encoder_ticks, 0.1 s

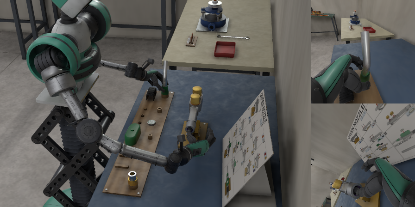R joints 35 25 -32 50 135 -58 -11, 568 -112 923, -16 99 2, 98 16 -12, 62, tips 15 8 124, 24 85 125, 6 85 125, -10 40 66, -21 39 60. L joints -33 24 -8 133 -37 -78 130, 333 324 864, 64 1 -77, 1 -100 0, 46, tips 15 -16 124, 23 -78 126, 6 -77 125, -10 -40 66, -21 -39 60. Torso joints 328. Base. Camera 731 -1568 1969, -19 83 -53, 98 21 -3
2442,2337,1686,2622,3585,1393,1918,62,15,8,124,24,85,125,6,85,125,-10,40,66,-21,39,60,1672,2316,1952,3565,1631,1159,3531,46,15,-16,124,23,-78,126,6,-77,125,-10,-40,66,-21,-39,60,328,0,0,2048

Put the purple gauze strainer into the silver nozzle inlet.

2466,2357,1690,2588,3569,1330,1873,52,15,13,124,24,80,125,6,81,125,-10,40,67,-21,39,60,1673,2315,1951,3565,1630,1158,3531,37,15,-21,124,23,-74,126,6,-73,125,-10,-41,66,-21,-39,59,328,0,0,2048
